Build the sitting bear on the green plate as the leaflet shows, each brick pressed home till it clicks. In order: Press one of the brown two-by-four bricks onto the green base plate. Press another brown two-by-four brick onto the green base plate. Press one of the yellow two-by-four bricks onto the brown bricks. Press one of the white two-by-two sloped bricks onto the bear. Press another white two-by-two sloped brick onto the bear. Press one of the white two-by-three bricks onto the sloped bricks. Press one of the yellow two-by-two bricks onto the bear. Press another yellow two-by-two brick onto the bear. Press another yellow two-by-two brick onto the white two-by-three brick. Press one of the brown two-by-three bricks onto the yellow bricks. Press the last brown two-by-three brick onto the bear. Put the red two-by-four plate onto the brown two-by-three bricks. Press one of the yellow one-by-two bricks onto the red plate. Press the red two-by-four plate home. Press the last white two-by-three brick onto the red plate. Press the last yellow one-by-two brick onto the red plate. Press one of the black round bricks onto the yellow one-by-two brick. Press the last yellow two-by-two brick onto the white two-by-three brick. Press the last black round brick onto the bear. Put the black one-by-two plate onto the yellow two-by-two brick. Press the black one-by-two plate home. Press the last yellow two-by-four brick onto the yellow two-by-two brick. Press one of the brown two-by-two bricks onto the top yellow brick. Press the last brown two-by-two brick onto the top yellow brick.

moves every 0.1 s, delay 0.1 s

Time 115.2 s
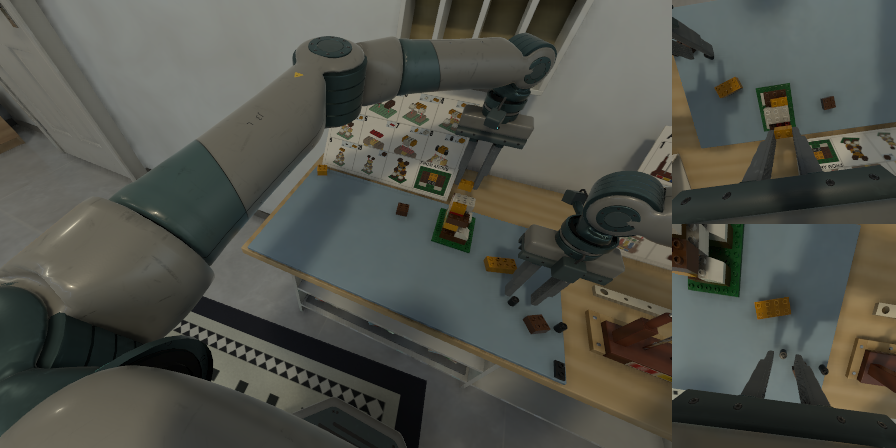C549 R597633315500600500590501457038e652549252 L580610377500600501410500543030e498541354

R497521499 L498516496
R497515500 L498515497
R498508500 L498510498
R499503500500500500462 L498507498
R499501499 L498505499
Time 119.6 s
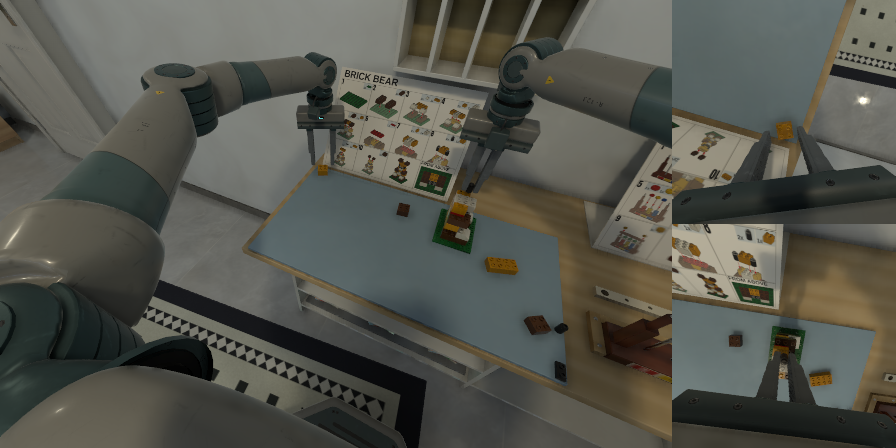C549 R581610373500600500590500457014e615539295 L490633430500600500400500500048e435553365

L499499499501500500500
hold
L500499499
R500500499
hold
hold
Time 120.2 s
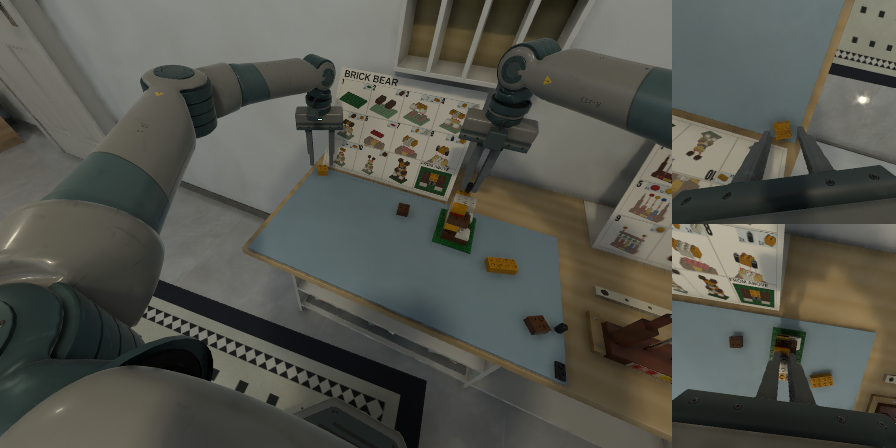C549 R581610374500600500590500457014e615539295 L490633430500600500400500500048e434553365

hold
hold
hold
R501499498 L501498498
L503498497
R502499498
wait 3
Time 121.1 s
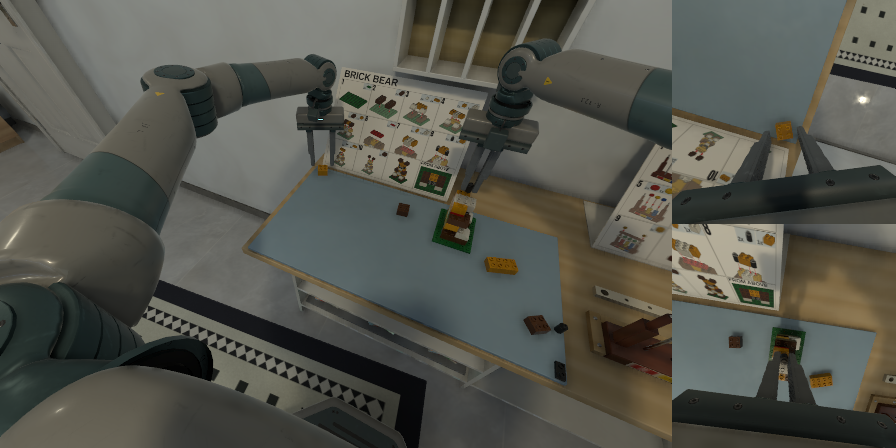C549 R581610373500600500590500457014e615539295 L491633429500600500400500500048e435553365

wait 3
R500500498 L500509499
R500502498 L500519500
R501504498 L500521500
R501504499 L500516499
R501504499
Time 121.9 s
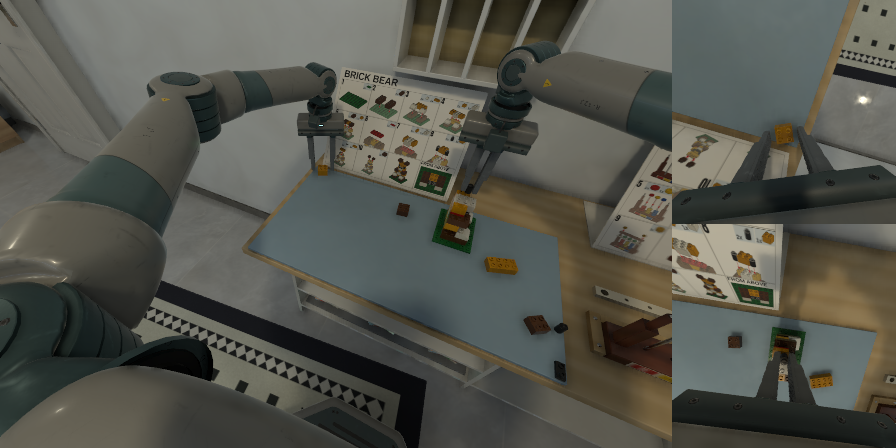C549 R582611373500600500590500457014e616540295 L491639430500600500400500500048e436557365

R500504499 L500502498500500500460
R500506498 L500501499500500500460
R500507499 L500502499500500500460
L500502499500500500490
L500501499501500500490
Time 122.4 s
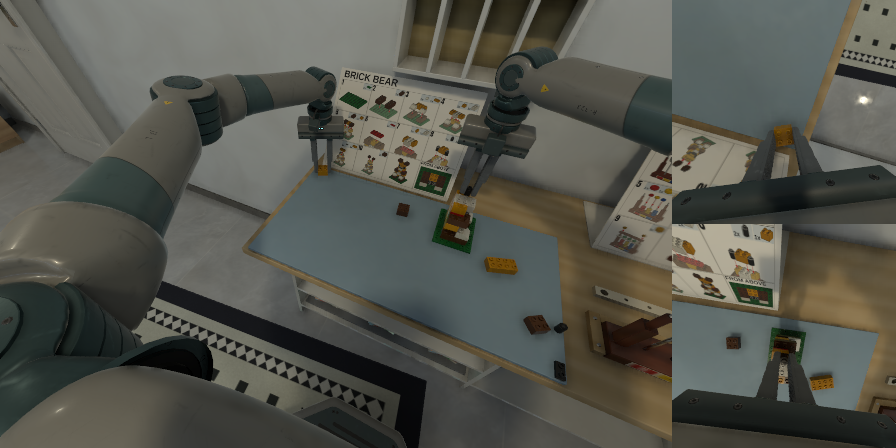C549 R582613374500600500590500457014e616541295 L491640430500600500400500500030e436558366

L500501499500500500490
hold
hold
hold
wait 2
R500502498 L504494496
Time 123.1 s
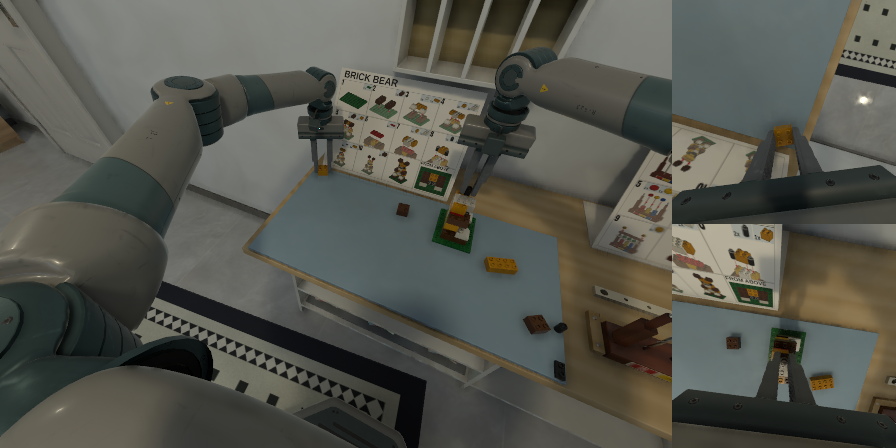C549 R582613374500600500590500457014e616541295 L491640430500600500400500500030e436558366

R500500498 L509486492501501500500
R500499498 L521477484501503500500e505487502
R500499498500500500522 L532471476500505500500e510482502
L542471469500506500500
L547474466499507500500
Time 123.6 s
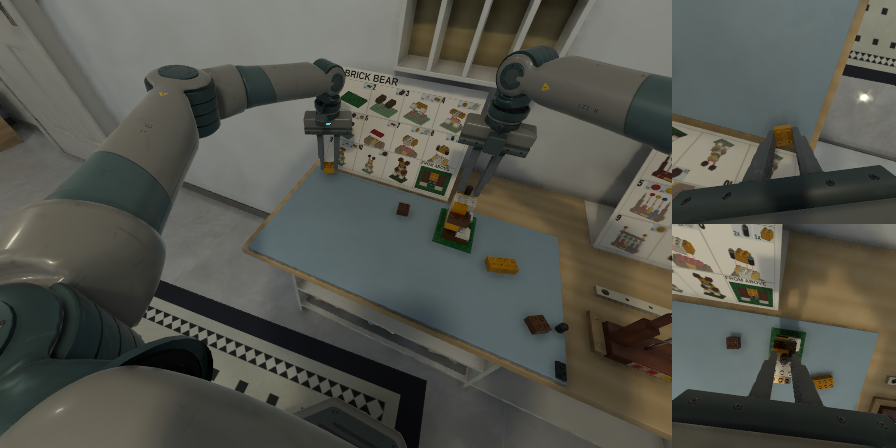C549 R582612373500600500590500457036e616541295 L500631424500600501400500505030e437552365

L549477464499507500500
R500497499 L550478463499507500500
R501488497500499500500 L550479463500507500500
R503479492500496500500 L551479463500507500500e530489500
R510476477501486500503 L550479463500508500500e534488500
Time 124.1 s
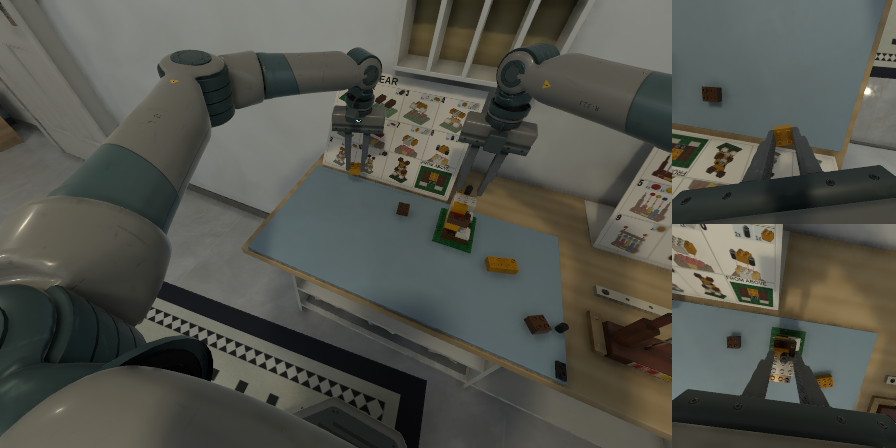C549 R582609373500600500591500458036e616539294 L519623409500600501401500514030e446547366

R518482459500475500500 L551479463500508500500
R526497444500466501500 L551480463500508500500
R530510435500461501500 L551480463500507500500
R531521430500458501500 L550480463500507500500
R531527428499457500500 L550480463500507500500e543490494
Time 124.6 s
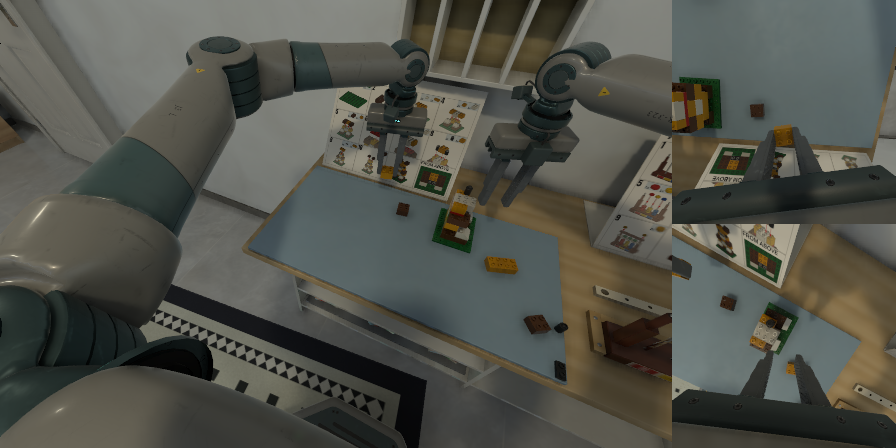C549 R591609353500600501600500501039e634539278 L540615395500600501403500525030e460543365

R530530428499456500500 L550479463500507499500e545489493
R530531428499456500500 L550479464500507499500e545490491
R530531428499457500500 L549480464500508499500e545490489
R530530429499457500500e534515439 L549480464500508500500
R530530429499457500500 L549481464500508500500
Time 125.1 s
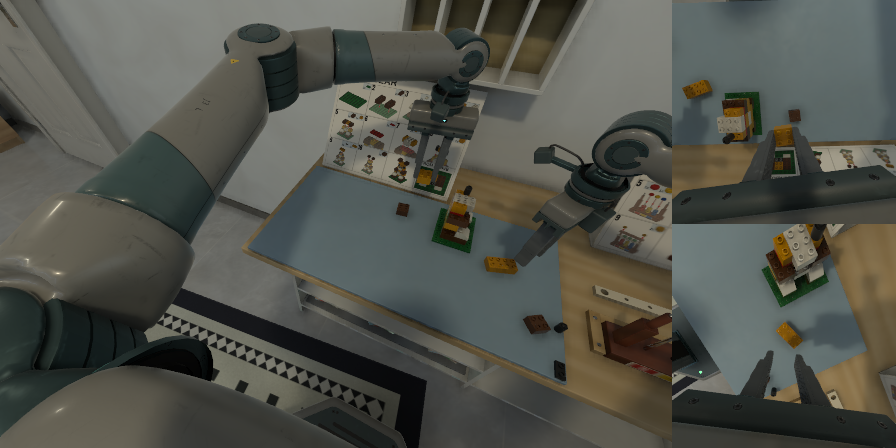C549 R603621324500600501581500558039e652546254 L560607380500600501406500535030e476538362

R529529431499458500500 L548484465500507500500
R524527441499464500500 L541491470500506499500
R519522454499472500500 L532498476500505499500
R511513471499482500500 L519501485
hold
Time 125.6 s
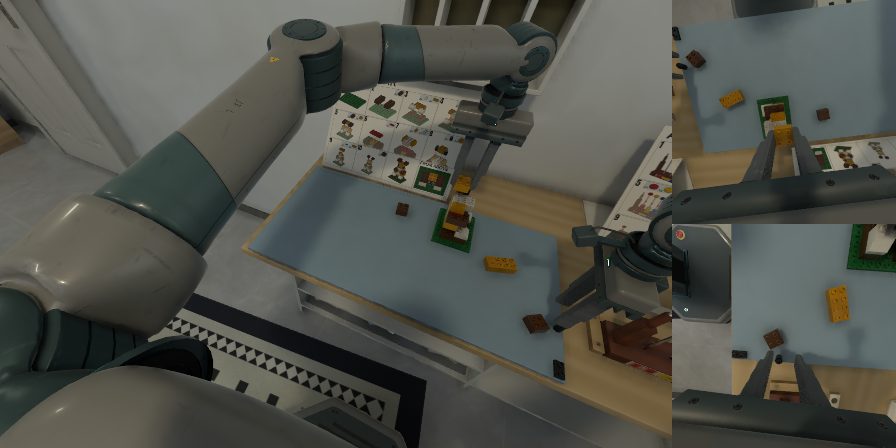C549 R613632302500600500546500589039e659551233 L576604369500600500410500543030e491537357

hold
R499500498
hold
hold
hold
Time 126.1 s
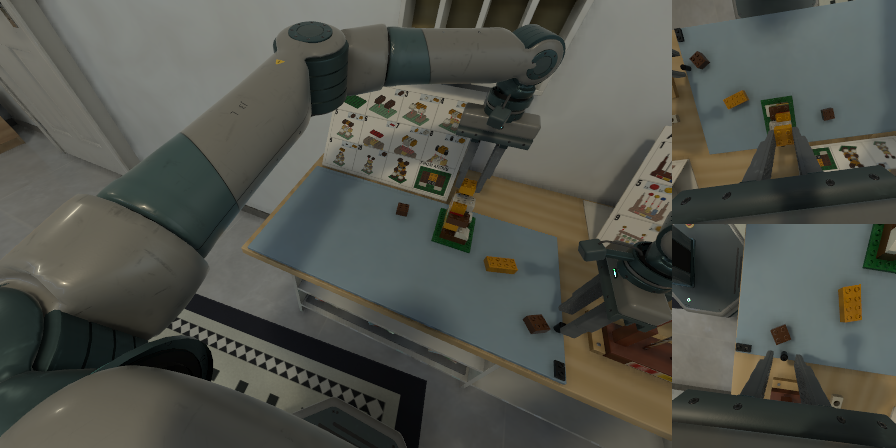C549 R613632301500600500543500590039e660551231 L577605369501600500410500543030e492537356

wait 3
R498499500 L498499500
R498499501 L497499501
hold
R498498501
hold
L498499499
hold
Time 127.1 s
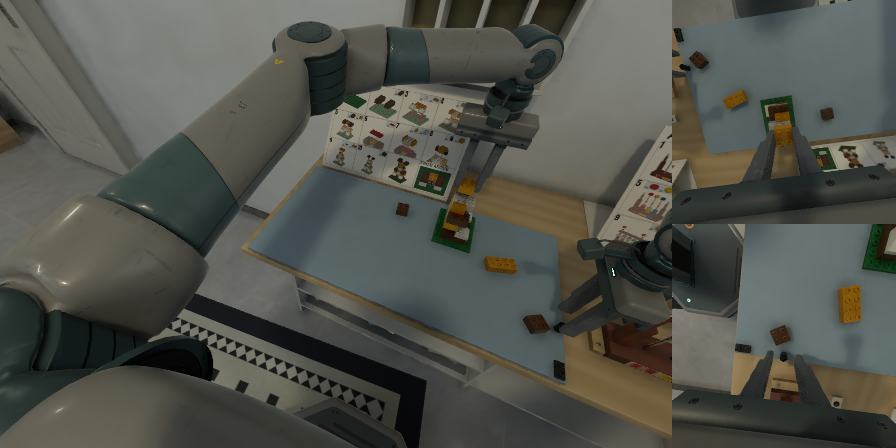C549 R613632301500600500543500590039e660551232 L576605369501600500410500543030e491537356

hold
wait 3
R499510499 L499506500
R499520499 L499513500500499500500
R499522499 L500516500
R499516499 L500515501
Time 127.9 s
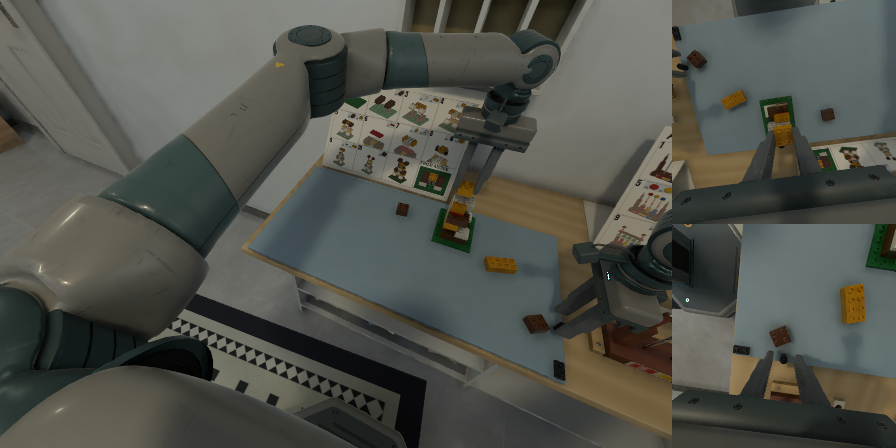C549 R613637301500600500543500590039e660554232 L576608369500600500409500542030e491539357

R499508499 L500510500
R499503500500500500461 L499507500
R499502500 L499506500
R499502500 L499506500
L499508500
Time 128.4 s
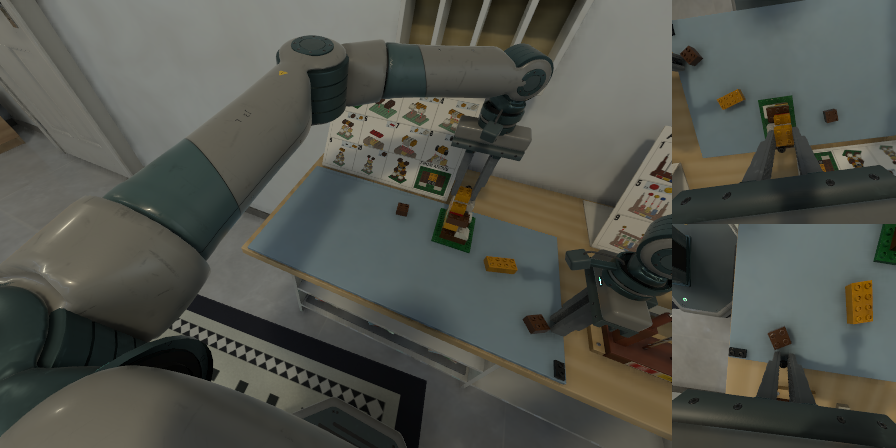C549 R613639301500600500543501590014e660555233 L577611369501600500409500542030e492542357

L498510500
L498510500
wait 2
L499504500
L499500500e503499499
Le501498499
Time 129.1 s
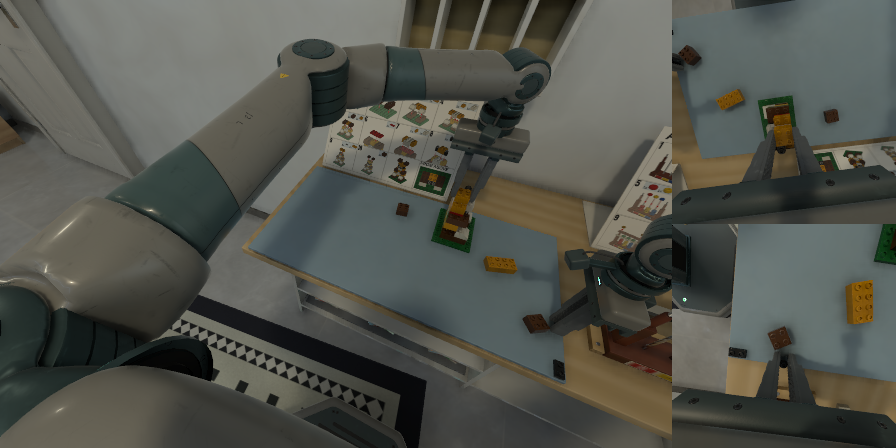C548 R613640302500600500543500590014e660555233 L577612370501600500409500542030e492542357

R499499499 L498500499500500500518
R499488499
R497475502500499500500
R491461511500491500500e497479513 L499498499e502502499
R483454523500482499500 L498495500e503500499
